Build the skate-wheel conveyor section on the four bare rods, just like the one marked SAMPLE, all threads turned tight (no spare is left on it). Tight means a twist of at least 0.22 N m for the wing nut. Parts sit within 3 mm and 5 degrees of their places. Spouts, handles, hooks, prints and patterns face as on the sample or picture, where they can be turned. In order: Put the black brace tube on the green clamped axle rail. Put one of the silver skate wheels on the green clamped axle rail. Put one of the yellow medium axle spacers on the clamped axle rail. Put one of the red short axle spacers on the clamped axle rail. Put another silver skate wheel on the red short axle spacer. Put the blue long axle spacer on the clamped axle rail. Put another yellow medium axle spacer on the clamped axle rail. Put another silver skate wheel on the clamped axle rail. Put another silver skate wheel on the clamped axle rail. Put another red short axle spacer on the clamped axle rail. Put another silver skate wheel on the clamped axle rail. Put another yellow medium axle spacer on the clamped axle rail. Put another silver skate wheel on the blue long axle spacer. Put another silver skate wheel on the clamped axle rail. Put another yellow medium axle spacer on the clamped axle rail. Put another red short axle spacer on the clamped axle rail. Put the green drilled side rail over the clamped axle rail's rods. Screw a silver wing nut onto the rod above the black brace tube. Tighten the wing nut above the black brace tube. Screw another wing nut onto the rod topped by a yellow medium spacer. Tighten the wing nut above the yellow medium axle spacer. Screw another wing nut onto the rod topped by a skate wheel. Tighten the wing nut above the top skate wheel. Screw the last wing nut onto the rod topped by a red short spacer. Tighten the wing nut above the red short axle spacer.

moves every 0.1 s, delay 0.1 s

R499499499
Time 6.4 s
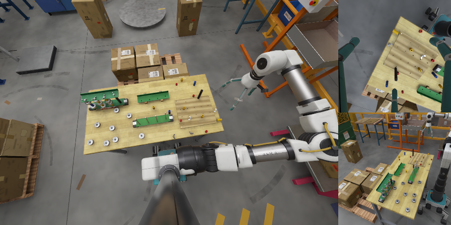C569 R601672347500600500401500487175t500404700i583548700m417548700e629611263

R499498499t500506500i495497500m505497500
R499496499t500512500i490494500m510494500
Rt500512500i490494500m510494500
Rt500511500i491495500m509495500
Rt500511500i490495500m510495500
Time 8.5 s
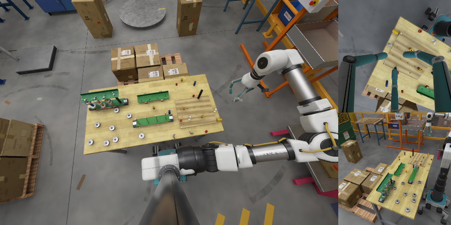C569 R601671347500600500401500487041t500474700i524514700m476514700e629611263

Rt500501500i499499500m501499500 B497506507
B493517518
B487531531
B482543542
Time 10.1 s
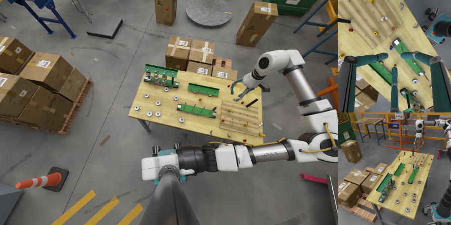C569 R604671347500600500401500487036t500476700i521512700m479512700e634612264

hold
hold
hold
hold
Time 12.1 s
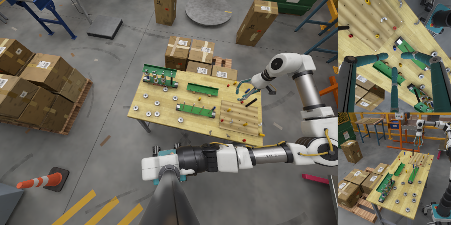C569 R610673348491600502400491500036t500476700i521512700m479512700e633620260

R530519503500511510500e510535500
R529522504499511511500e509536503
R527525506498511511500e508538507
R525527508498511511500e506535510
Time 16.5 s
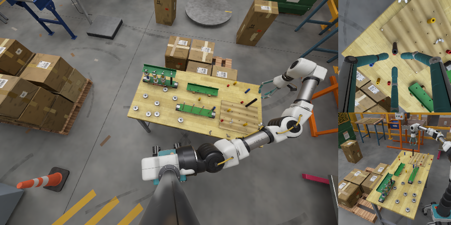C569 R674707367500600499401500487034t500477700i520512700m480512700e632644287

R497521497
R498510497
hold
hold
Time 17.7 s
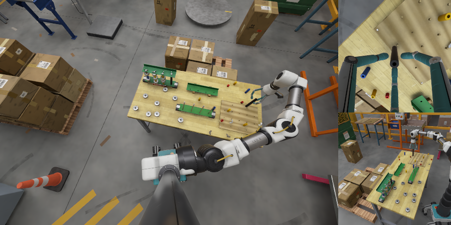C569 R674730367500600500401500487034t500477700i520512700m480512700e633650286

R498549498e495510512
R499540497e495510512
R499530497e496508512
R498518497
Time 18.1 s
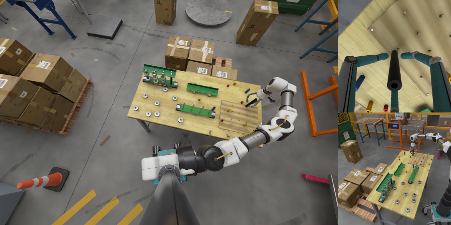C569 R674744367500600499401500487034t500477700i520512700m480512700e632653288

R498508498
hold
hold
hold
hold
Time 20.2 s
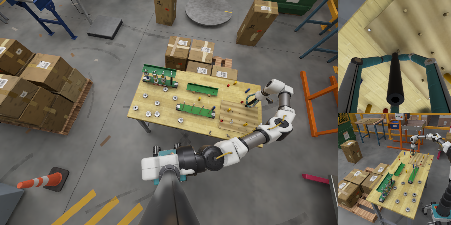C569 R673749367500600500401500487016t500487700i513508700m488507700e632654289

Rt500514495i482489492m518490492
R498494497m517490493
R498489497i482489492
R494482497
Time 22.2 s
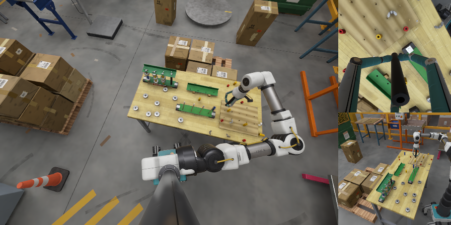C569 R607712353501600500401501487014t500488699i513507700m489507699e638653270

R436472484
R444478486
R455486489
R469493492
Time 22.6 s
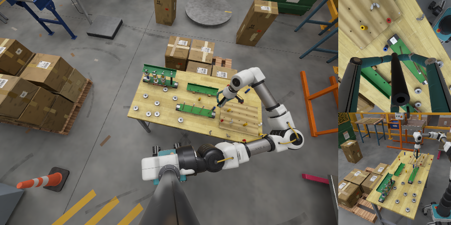C569 R590704349500600501401501487014t500488699i513507700m489507699e637650276

Ri481490492
hold
R497499498
hold
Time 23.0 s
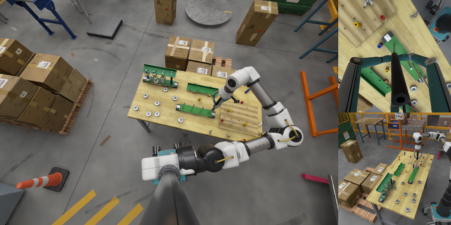C569 R583703348500600500401500487014t500488699i513507700m489507699e636649279

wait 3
R500499499
hold
hold
R500499499
hold
R499499499i480490492m517492494
hold
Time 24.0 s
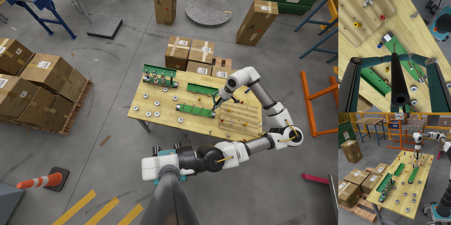C569 R583703348500600500401500487014t500488699i513507700m489507699e636649279

hold
R499503500499500501500
R500506501497500502500
R500510501
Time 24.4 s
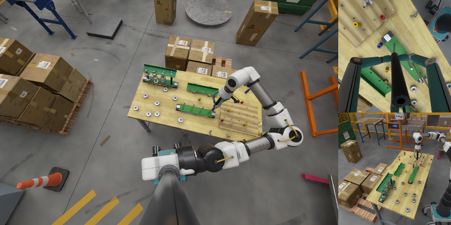C569 R583704348499600500401499487014t500488699i512508700m489507699e636649279

R500512500
R499516499t501511497i480489491
R499522499
R499532499
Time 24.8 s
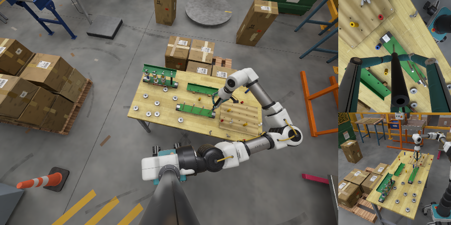C569 R583708348498600497401498487014t500488699i512507699m489507699e636650279

R498541499
R499548498
R499550498
R498551499
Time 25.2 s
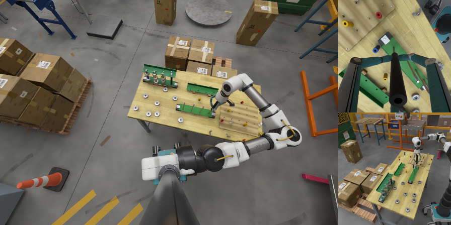C569 R583721348498600497401498487014t500488699i512507699m489507699e636651278

R498551499
R498548499
R499543498
R499534499
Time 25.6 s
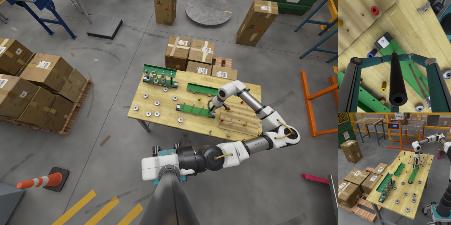C569 R583737348498600497401498487014t500487699i512507699m489507699e636653279

R499525499
R499514499
hold
hold
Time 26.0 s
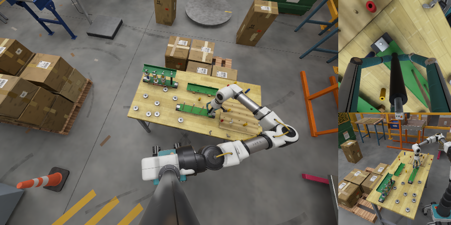C569 R583745348498600497401498487014t500487699i512507699m489507699e636654280

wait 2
Rt500506498i490495496m509496497
Rt500499500i500500501m500500501
Ri501500500m499500500
Rt500498500i501501500m499501500
Rt500498500i501501499m498501499
Rt500498500i502501500
Rt500492500i507504500m493504500
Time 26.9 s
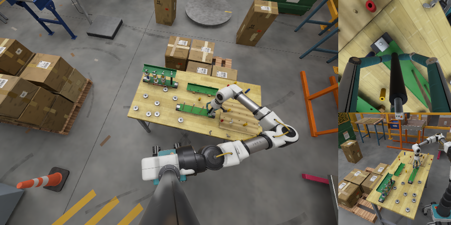C569 R583745348498600497401498487019t500484699i515508699m487508699e636654280

Rt500487500i511507500m489506500
Rt500483500i514508500m485508500
Rt500486500i512507500m487507500
Ri507504500
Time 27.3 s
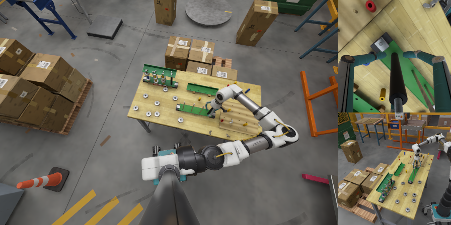C569 R583745348498600497401498487051t500468700i528516700m473515699e636654280

hold
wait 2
R499495499
R499488499
R499476499
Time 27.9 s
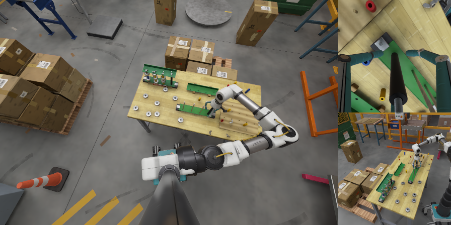C569 R583745348498600497401498487062t500463699i532518700m468518699e636654280

R499462499
R499449498
R498438498
R495432498
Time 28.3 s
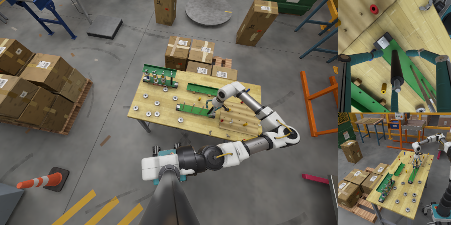C569 R583736348498600498401498488062t500463699i532518700m468518699e636653278

R489430496500499500500
R476436494500497500500
R461449491500495500500
R446467487500493499500
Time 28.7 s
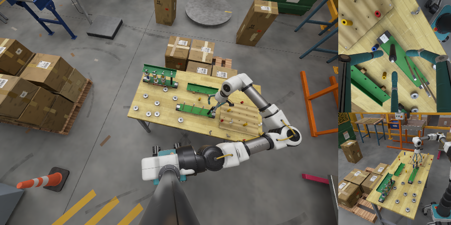C569 R581715348498600498401497487062t500463699i532519700m468518699e636651279

R436485486500492499500
R433502485500492499500e484485537
R433515485501492500500
R438528485501493500500
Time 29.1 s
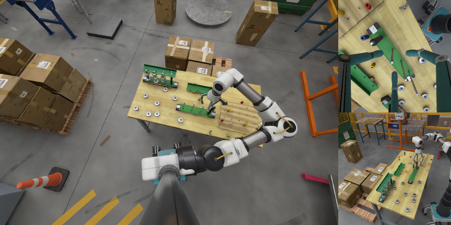C569 R563708344499600498402499479062t500463699i532519700m468518699e632648291

R445540486501493500500
R451550488500494500500
R454554489500494501500
R455556489501495501500
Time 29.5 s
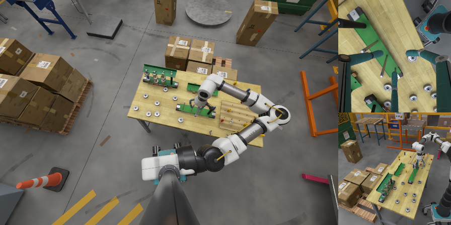C569 R546718341500600499404500472062t500463699i532519700m468518699e626645304

R455556489501495501500
R457554489501495500500e469517538
R459550490501495500500e468517536
R465542491501496500500e473516529
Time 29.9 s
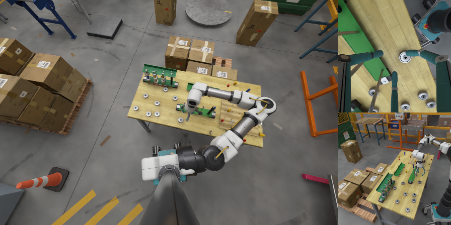C569 R534734338500600499406500467062t500463699i532519700m468518699e617650317

R473533493501497501500e479513520
R482522495
R490512497500498501500
R495504498500499500500
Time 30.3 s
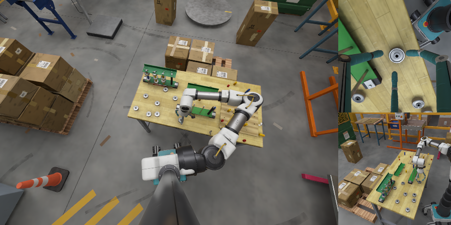C569 R523749336500600500407500463062t500463699i532519700m468518699e608654326

hold
hold
hold
R500506497
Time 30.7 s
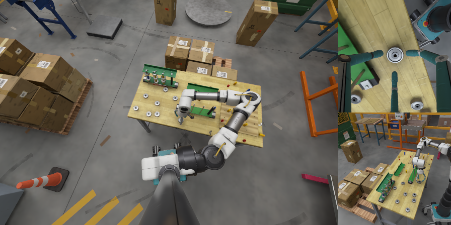C569 R522750335500600500408500462062t500463699i532519700m468518699e607655327

R501513496
R501519496
R500520497
R499514498
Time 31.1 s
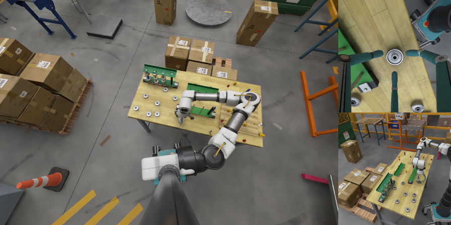C569 R522753335500600500408500462062t500463699i532519700m468518699e607657327

R499508499
hold
R499500499
hold
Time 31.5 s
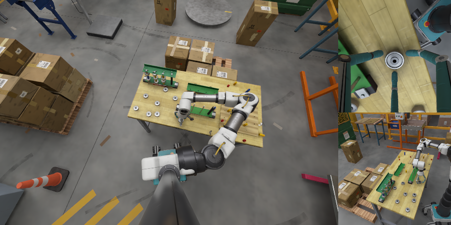C569 R523757335500600500408500462062t500463699i532519700m468518699e607659327

hold
Rt500505500i495497500m504498500
hold
Rt500505500m504498500
Rt500505500i495497500m504498500
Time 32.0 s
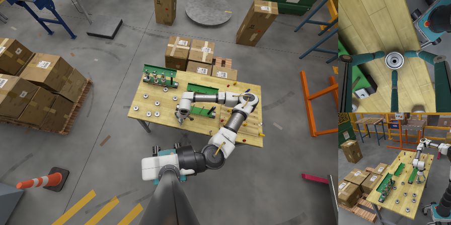C569 R522757335500600500408500462054t500467699i529516700m471517699e607659327

Rt500505500i495497500m504497500
Rt500505500i495497500m504497500
Rt500501500i499500500m504498500
Rt500501500i498499500m501500500
Rt500506498i491495497m507496498
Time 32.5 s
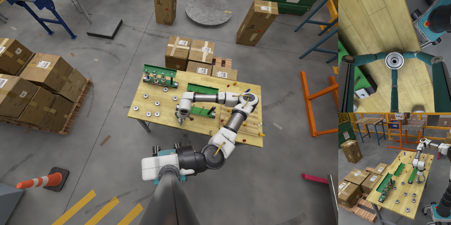C569 R522757335500600500408500462045t500471700i525514700m475514700e607659327

Rt500512497i484491495m513492496
Rt500515496i481488494m518490495
Rm518490494
R499496499
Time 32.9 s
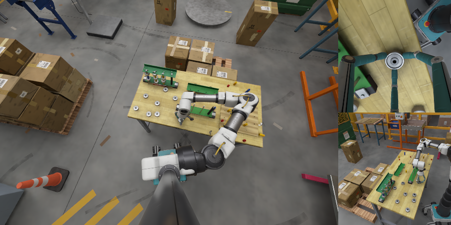C569 R522757335500600500408500462042t500473699i523514699m476514699e607659327

R499491499
R500483499m517490495
R502474500
R506463504
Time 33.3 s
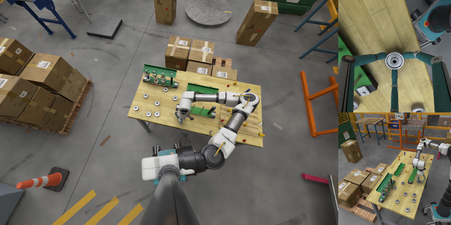C569 R523755335500600500408500462041t500473699i523513699m476514699e607658327

R512452509e517477484
R516442513
R520437515
R521435516
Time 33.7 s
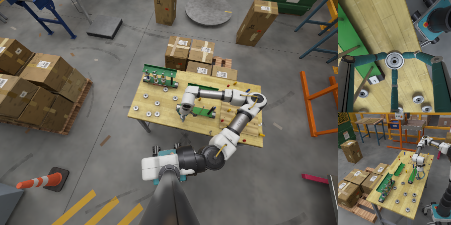C569 R526740338500600500408500462041t500473699i523513699m476514699e611652323

R522434517
R524435518
R526437520
R529444523e516486478
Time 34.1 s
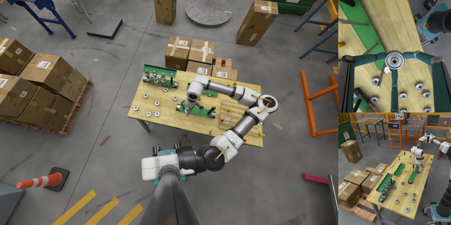C569 R533723343499600500408500462041t500473699i523513699m476514699e617645316

R531455525e515489479
R529471523
R523489518
R515501511
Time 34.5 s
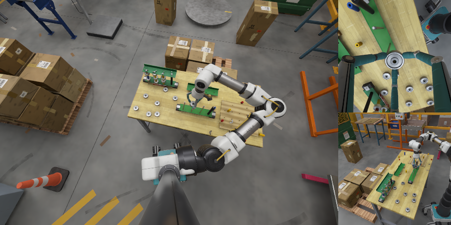C569 R543707351499600500408499462041t500473699i523513699m476514699e621641311

hold
R502503502
R500500500
hold
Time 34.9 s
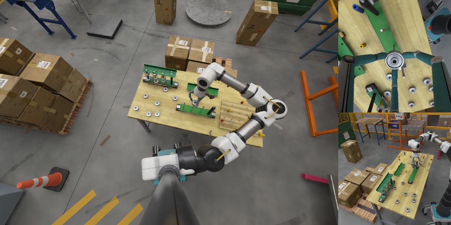C569 R546708353499600500408499462041t500473699i523513699m476514699e622642309

hold
R499503499
R499507499
R499510498
R499512498
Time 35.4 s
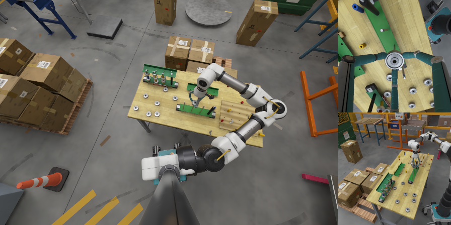C569 R546710354500600500408500462041t500473699i523513699m476514699e622642309

R499518498
R499525499
R499535499
R499542499
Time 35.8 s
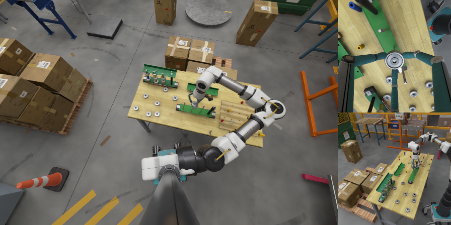C569 R546716354500600500408500462041t500473699i523513699m476514699e622644309

R499547499
R499548499e502513500
R499549499e501512500
R499548499
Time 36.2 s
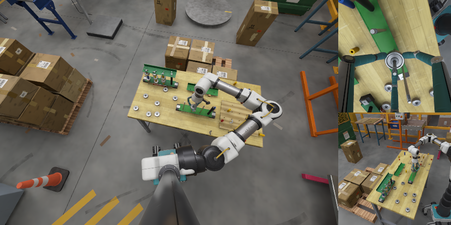C569 R546731354500600500408500462041t500473699i523513699m476514699e622648310

R498546498
R499542499
R499533499
R499524499
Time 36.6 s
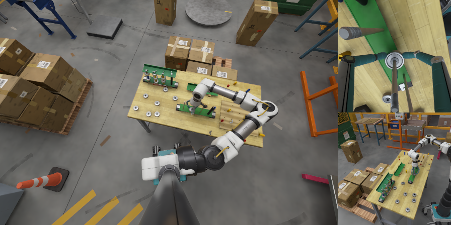C569 R546744354500600500408500462041t500473699i523513699m476514699e621652311

R499513499
R499506498
hold
hold
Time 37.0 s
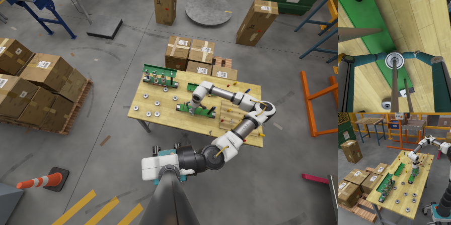C569 R546750354500600500408500462041t500473699i523513699m476514699e621654312

Rm516489494
hold
Rt500510498i487491496m513492496
Rt500503499i496497499m504498499
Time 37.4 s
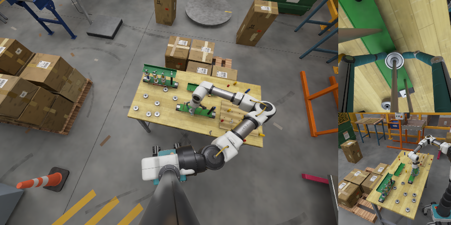C569 R546750354500600500408500462041t500473699i523513699m476513699e621654312

Rt500499500i501500500m500501500
Rt500499500i501501500m499501500
Rt500499500i501501500m499501500
Rt500498500i502501500m498501500
Rt500494500i505503500m495503500
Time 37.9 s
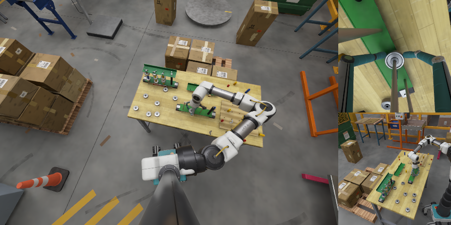C569 R546750354500600500408500462046t500471699i525515700m474515699e621654312

Rt500494500i506503500m495503500
hold
hold
R499498499
R499492499
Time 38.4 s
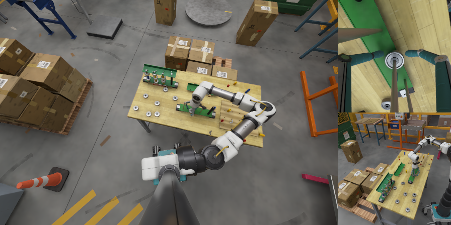C569 R546750354500600500408500462058t500465699i531518700m469518699e621654312

R499484499
R500470501
R502458503
R505446506e507483491
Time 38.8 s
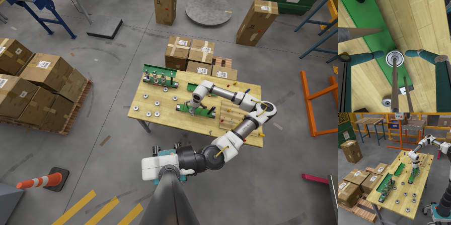C569 R546746354500600500408500462058t500465699i531518700m469518699e621653311

R507438509e506480490
R508434512
R511436515
R517457524
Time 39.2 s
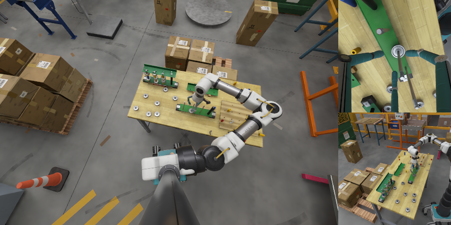C569 R548732356500600500408500462058t500465699i531518700m469518699e623648309

R524483533
R527512538
R528533540
R527545538
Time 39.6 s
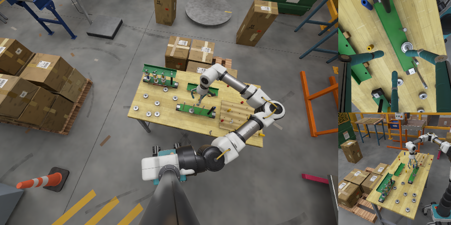C569 R555720366499600500408499462058t500465699i531518700m469518699e623646309

R526550536
R524548534e494514509
R521543531e493512510
R517534525e494509508
